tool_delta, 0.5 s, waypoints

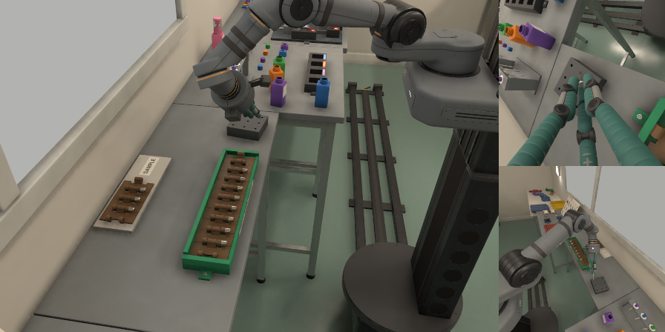R 16 618 1108, 33 70 63, 80 14 -58, 10. Base. Camera 721, 0 59 81, 100 0 0

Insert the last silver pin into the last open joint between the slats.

R466554485567528480490 B500500500
